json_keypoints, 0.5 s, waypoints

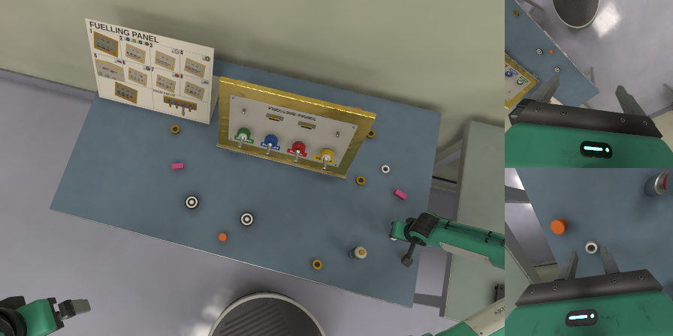R 273 -579 50, -1 0 -100, 64 77 -1, 44. L 442 236 634, 0 0 -100, 0 100 0, 110. Base. Camera 371 -102 1324, 24 -11 -97, -42 -91 0
{"right": {"points": [274.2, -578.3, 169.8, 252.7, -603.1, 50.0, 293.9, -554.2, 49.6]}, "left": {"points": [442.0, 235.7, 754.0, 441.6, 300.7, 634.0, 441.8, 170.7, 634.0]}, "base": [0.0, 0.0, 0.000]}

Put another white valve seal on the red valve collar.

{"right": {"points": [280.4, -576.7, 134.5, 258.4, -602.2, 15.0, 299.5, -553.3, 14.0]}, "left": {"points": [441.5, 236.6, 753.9, 441.3, 301.5, 633.8, 441.4, 171.5, 634.0]}}
